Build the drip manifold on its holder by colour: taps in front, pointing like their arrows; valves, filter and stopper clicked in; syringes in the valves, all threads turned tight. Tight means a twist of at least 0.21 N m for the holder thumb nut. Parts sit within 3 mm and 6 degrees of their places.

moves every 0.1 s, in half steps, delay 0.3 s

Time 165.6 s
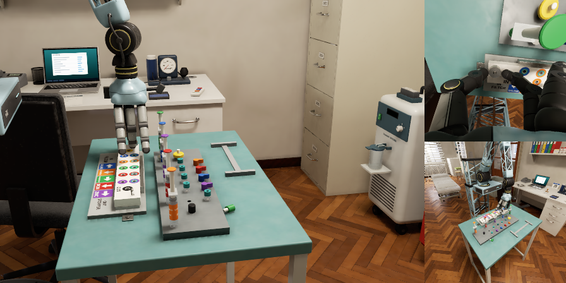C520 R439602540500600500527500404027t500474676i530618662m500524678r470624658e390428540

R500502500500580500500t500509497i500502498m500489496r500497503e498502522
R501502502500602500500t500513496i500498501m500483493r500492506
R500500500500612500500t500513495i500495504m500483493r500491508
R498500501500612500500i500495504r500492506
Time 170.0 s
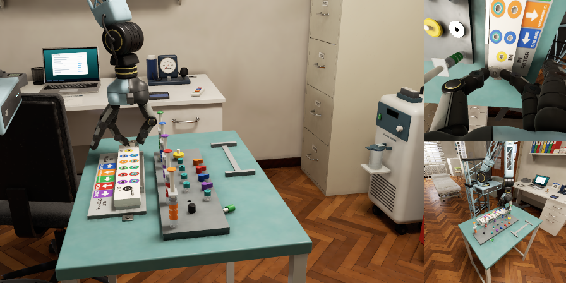C520 R439602541500600500402500481021t500476676i530604672m500520678r470600674e387431559

R499500498500482500500
R500498500500468500500t500499500
R500498500500442500500t500499500m500501500
R499498498498418501500t500497500m500503500
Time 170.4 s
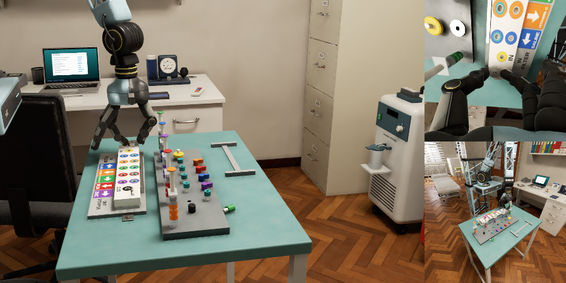C520 R439602541500600500403500477024t500475676i530605672m500522678r470599674e387431558

R499500498500406500500t500495500i500506496m500506500r500508495e507492455
R499500498500404500500t500495500i500513491r500515491
R499500498500406500500t500498500i500513491r500516490
R500498500500406500500i500512490r500513490
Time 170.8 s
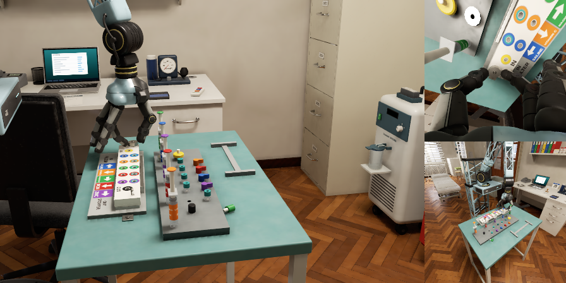C520 R439601540500600500419500442027t500473676i530605672m500523678r470601673e387430554

R500498500500406500500i500506495r500510492
R501500497498408501500i500508493r500507494
R499504498491424499500i500507494r500505496
R500508500483444496500t500502500m500498500
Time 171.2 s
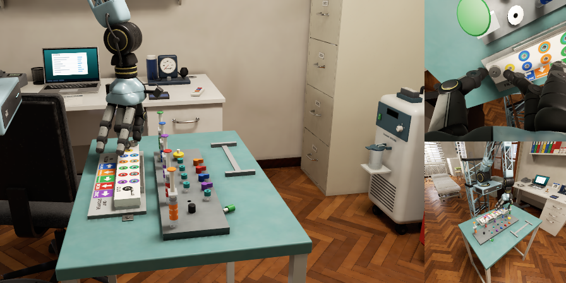C520 R439601540500600500485500401035t500469676i530617663m500528678r470618662e388428544

R499506503488470496500t500505500m500495500
R501504502t500505500m500495500
R501502497500504500500t500505500m500495500
Rt500501500m500495500
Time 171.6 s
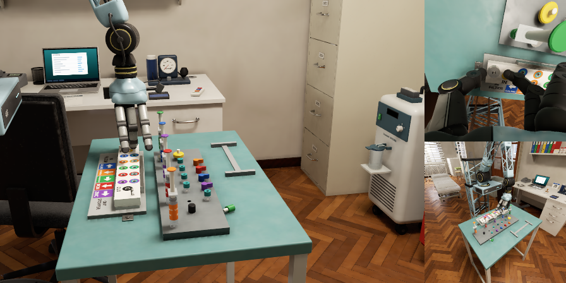C520 R439602540502600494532494406035t500470676i530623658m500528678r470624657e388428545

R500500500500504500500m500495500
R501500497500504500500m500495500
R500500500500512500500t500514495i500499501m500481492r500497503
R501500502500524500500t500529488i500495504m500463480r500493506
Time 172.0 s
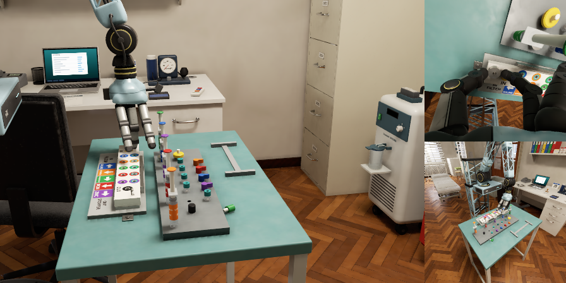C520 R439603540503600492535492407026t500473676i530624657m500522678r470624657e388429547

R500500500500538500500t500538481i500491507m500451467
R500498500500550500500i500492507r500492506
R502498499500554500500t500537481i500492506m500450467r500492506e501504521
R502498499498554501500t500536482i500492506r500492506
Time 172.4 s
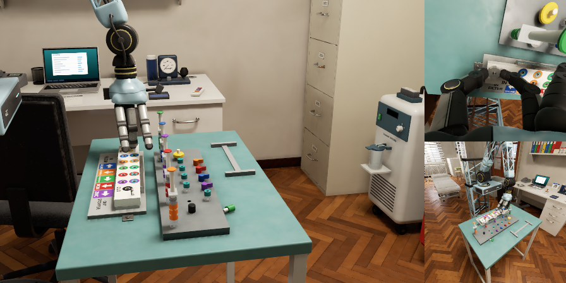C520 R439603540502600492523492403020t500475675i530621660m500519678r470620661e389429549

R502498499498544501500i500492505r500492505
R502498499500532500500i500492505r500492505
Ri500493504r500492505
Ri500493504r500492505
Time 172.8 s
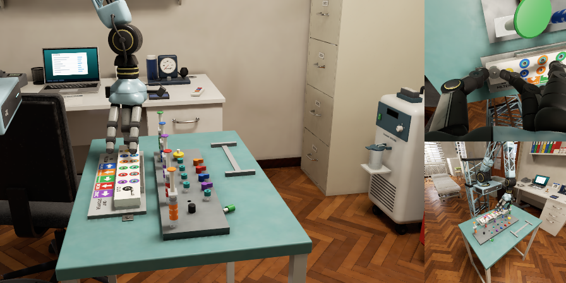C520 R439603540499600492489492401020t500476675i530612667m500518677r470612667e389430553

hold
Ri500495503
R501498497499504498500
R501498497499514498500
